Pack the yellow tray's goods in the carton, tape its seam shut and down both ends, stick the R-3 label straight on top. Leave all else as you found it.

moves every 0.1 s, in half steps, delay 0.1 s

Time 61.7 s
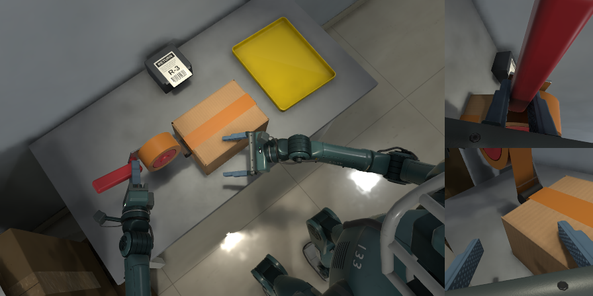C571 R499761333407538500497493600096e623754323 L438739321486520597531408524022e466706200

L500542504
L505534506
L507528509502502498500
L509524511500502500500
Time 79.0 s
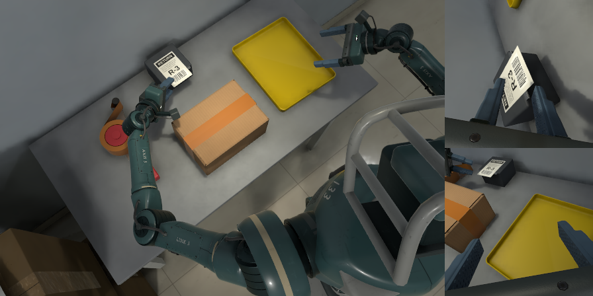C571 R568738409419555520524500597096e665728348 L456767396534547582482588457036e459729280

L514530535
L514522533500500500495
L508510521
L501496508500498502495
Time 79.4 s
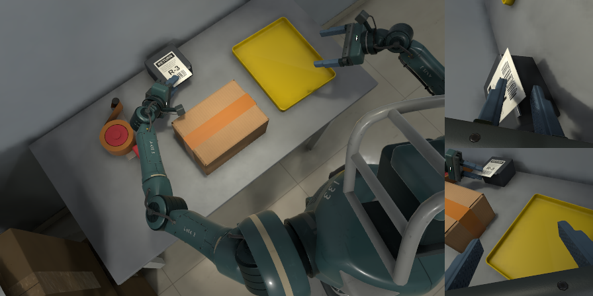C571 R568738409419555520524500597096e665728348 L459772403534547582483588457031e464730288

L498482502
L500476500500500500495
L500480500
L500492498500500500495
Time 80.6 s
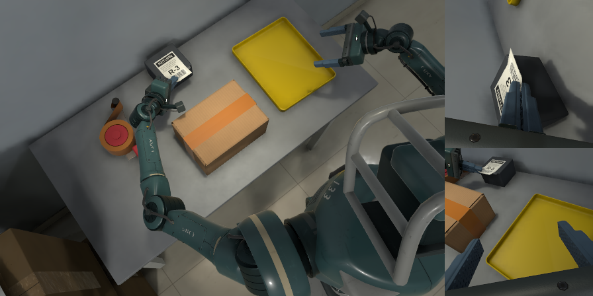C571 R568738409419555520524500597096e665728348 L459768403533547582482588457000e462729287

hold
hold
L502484500
L504460498
L506444495
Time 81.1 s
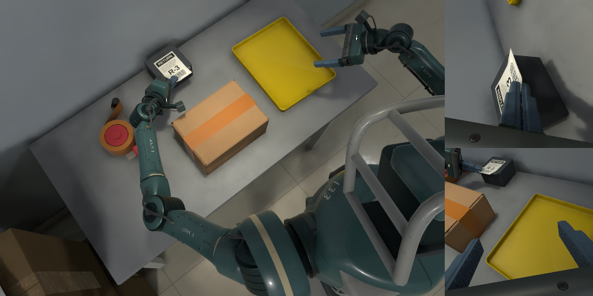C571 R568738409419555520524500597096e665728348 L459765403533547582482588457000e461727285

L505436493
L505438493
L506438495
L504454496
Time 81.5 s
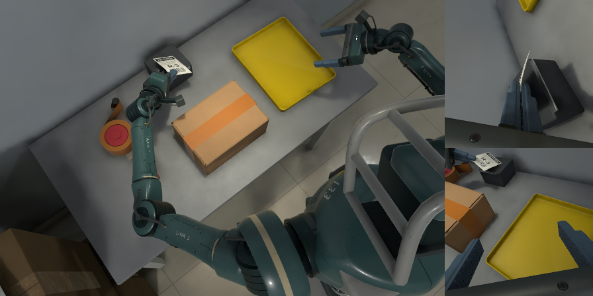C571 R568738409419555520524500597096e665728348 L460753401533547582482588457000e456722282

hold
hold
hold
hold
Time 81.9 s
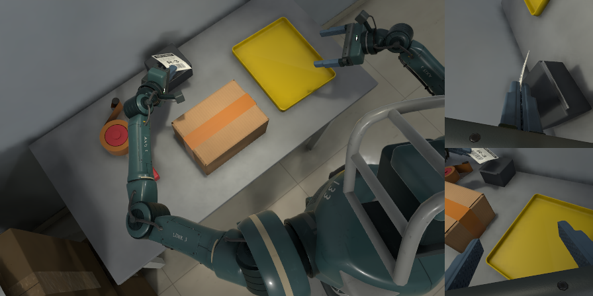C571 R568738409419555520524500597096e665728348 L460748401533547582482588457000e455721281

hold
L500500500
hold
hold
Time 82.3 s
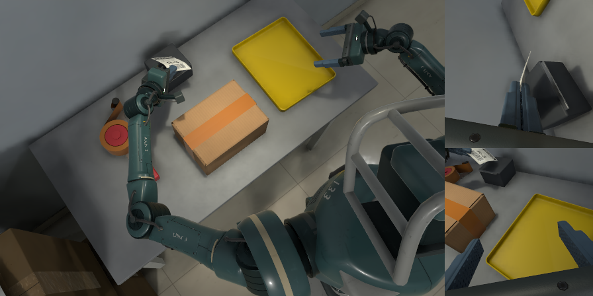C571 R568738409419555520524500597096e665728348 L460748401533547582482588457000e455721282

R460506480500496500460 L522474467503496488500
R419512463500492500460 L545450435505494475500
R398514451500490498460 L555446413505492471500
R398514453500490498460 L556458411505494471500
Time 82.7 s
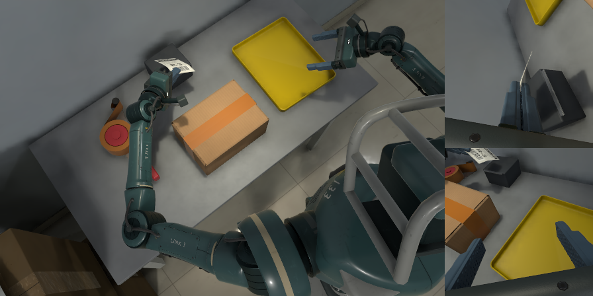C571 R557739404418555517520500598082e657732351 L466742392535541584493591458000e450720268

R400516453500490500460 L560476411505494475500
R402516453500490500500 L562490406505494477500
R402516453500490498500 L561500402506496479500
R402514455500490498500 L562502404504496479500
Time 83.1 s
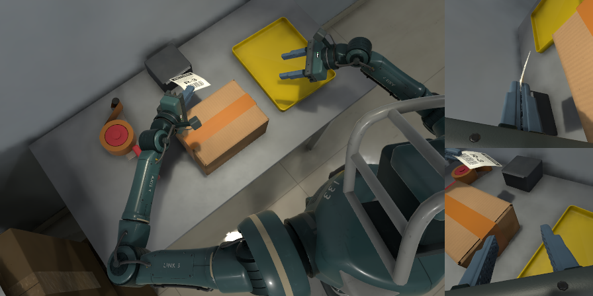C571 R536743394418556511513500599046e642736354 L479738373538532587510592462000e447714248

R400514455500492500500 L560504407504496479500
R402514455500492500500 L559506413504496481500
R402516453500490498500 L548520430502498486500
R402516455500490498500 L537532452503498492500e535544450
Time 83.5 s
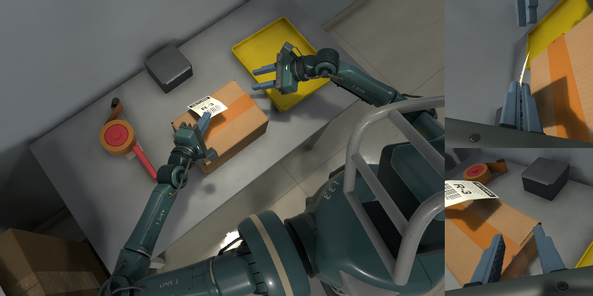C571 R515746384417556505506500600037e625738355 L491739354539525589524590464000e448708234

R400516455500490500500 L522548467e545566455
R400514455500490500500 L516554478500500498500e554576462
R402514455500490500500 L512558485e561578467
R409514458500492498500 L513556486e559566473
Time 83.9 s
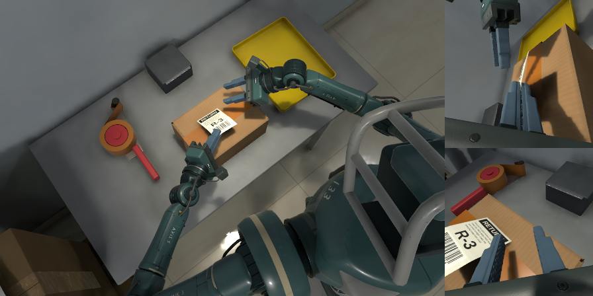C571 R494749375418557499498500600037e607737353 L495749348539523589527590465000e458723226

R443508472 L507536491e537536486
Le513512494
L502502500
hold
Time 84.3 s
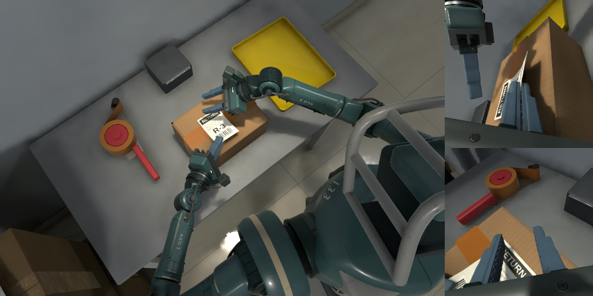C571 R484750370418558496496500600037e600736352 L496755346539523589527590465000e463728224

R500500500
hold
R507514495500498500500
R521538490 L500500500500498500500
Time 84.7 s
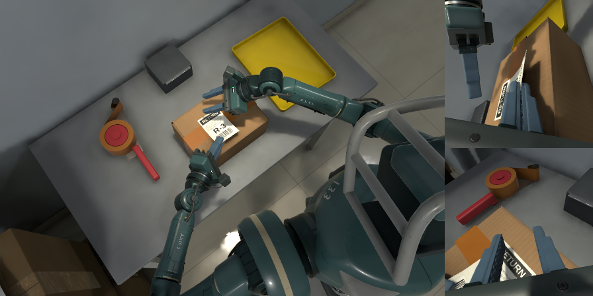C571 R485750370418558496496500600037e601736352 L496755346539523589527590465000e463728224

R525552487 L502500500500496500500
R517546492
R504534498
R500530500 L498500500
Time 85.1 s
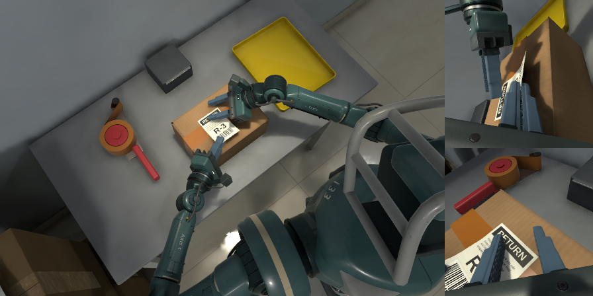C571 R488760368418557496495500600037e605740349 L497755346537523590527590466000e462727224

R502528500 L498500500500500500512
Re499508490 L500500500
L500498500
R502528502501500494500 L498496500
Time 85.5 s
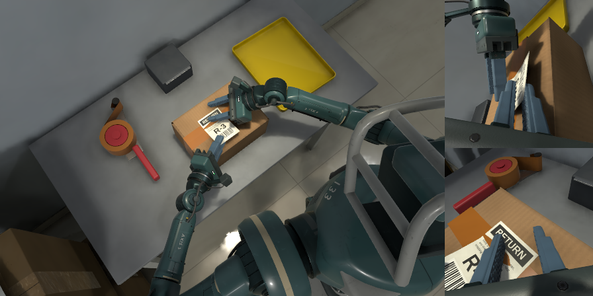C571 R488760368417555495495501600037e605741348 L497755346537523590527590466012e462727224

L493496493
L487496473
R504514502 L481496458500500500516
R504490502 L478492450
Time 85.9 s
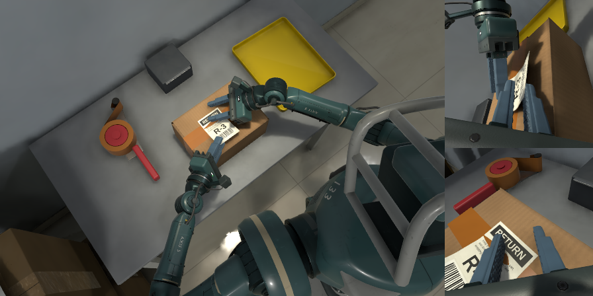C571 R488760368416555495495501600037e605741348 L495754342537523590527590466013e466726218

R502466500 L474484445
R502444496 L472470435
R516452480 L469460425
R535468456 L467456423e567476430
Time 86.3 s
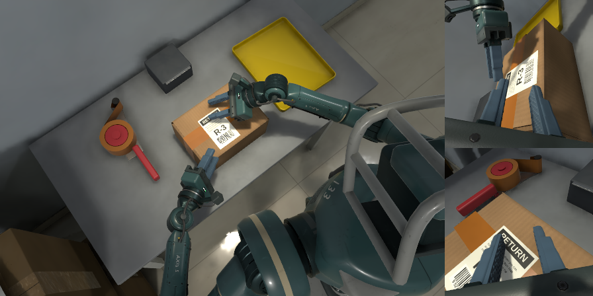C571 R489753367418557496495500600037e605739350 L490749329537523590527590466028e475722204

R549492436500498500500 L475466440e565494450
R553512432 L489482471
R540532447 L497496494
R521548471
